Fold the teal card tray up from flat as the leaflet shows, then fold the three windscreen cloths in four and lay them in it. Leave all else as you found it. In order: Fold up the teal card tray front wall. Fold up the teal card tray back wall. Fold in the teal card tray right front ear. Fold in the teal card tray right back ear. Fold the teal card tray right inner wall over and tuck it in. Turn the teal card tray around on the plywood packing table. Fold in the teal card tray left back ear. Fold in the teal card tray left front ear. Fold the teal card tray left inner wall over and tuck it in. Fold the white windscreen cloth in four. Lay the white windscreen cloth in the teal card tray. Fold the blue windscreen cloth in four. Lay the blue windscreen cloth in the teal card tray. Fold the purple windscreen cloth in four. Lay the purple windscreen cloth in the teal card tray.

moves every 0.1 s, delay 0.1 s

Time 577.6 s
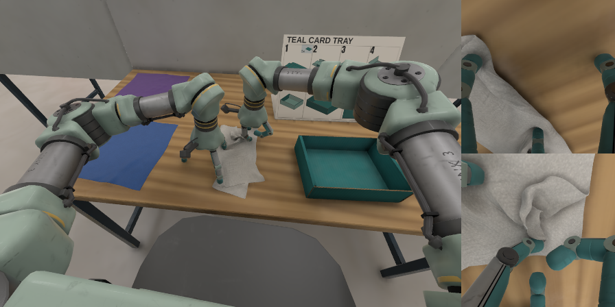C549 R517612370501600510568492573010t500500647i517509608m483509609e565539317 L482613343497600500400497506142t500582646i571459647m429459647e416564326 E509549

R504499509502492499500
R504499509502494499500
R505499509502496499500
R505499509503498499500 Lm503502502
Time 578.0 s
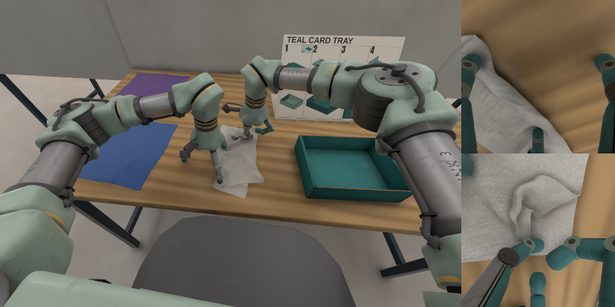C549 R518612374502599512562490578010t500501647i517509608m483509609e564539317 L482613343497600500400497506142t500582646i571459647m429459647e416564326 E509549

R506499509
R507499508503500500500
R508499508
R509499508502500500500 Li496504502
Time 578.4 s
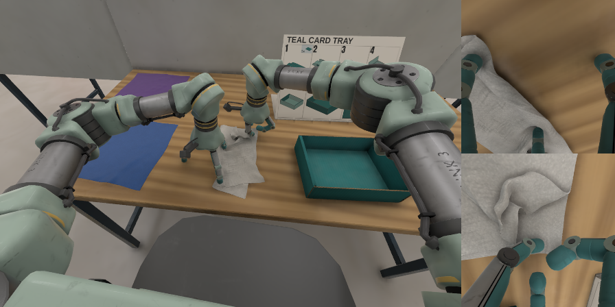C549 R519612377502599514561487578010t500501647i517509608m483509609e565539317 L482612343497600500400497506142t500582646i571459647m429459647e416564326 E509549

R509499508502500500500
R509499507502500500500 Lm502502501
R508499507502500500500
R508499507502501500500
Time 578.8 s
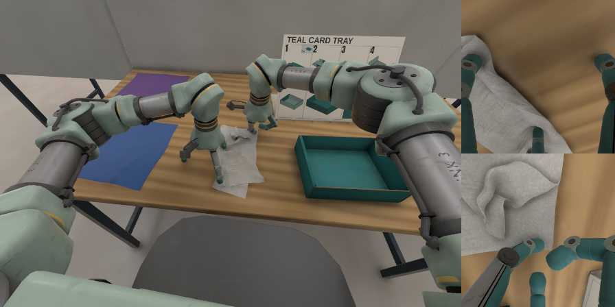C549 R522612379502599516561486578010t500501647i517509608m483509609e565540317 L482612343497600500400497506142t500582646i571459647m429459647e416564326 E509549

R509499508502501500500
R509500509502501500500
R510500509502501500500
R510500508502501500500
